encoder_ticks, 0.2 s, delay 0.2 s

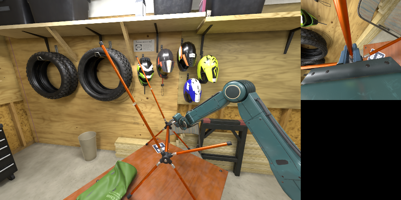R joints 9 35 105 19 -25 -108, 625 -185 270, 82 -43 -38, -54 -35 -77, 13. Camera 95 444 643, 78 -58 -25, -59 -80 0
2150,2445,3245,2268,1759,820,13

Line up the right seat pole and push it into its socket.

2166,2447,3232,2216,1800,761,0
